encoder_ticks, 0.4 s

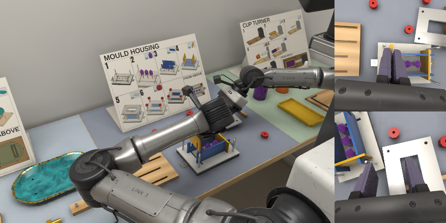R joints 77 46 -84 102 -79 52 -31, 546 -116 86, 12 65 -75, 99 -17 1, 49. L joints 75 28 -77 128 -140 101 83, 475 50 139, 67 -7 -74, -11 -99 -1, 4. Torso joints 227. Base. Camera -74 454 693, 70 -40 -59, -50 -86 -1
2930,2568,1096,3209,1145,2638,1691,49,2903,2365,1167,3510,454,3194,2988,4,227,0,0,2048

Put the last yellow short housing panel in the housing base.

2896,2562,1094,3183,1156,2625,1620,49,2933,2332,1101,3486,430,3212,3093,0,227,0,0,2048
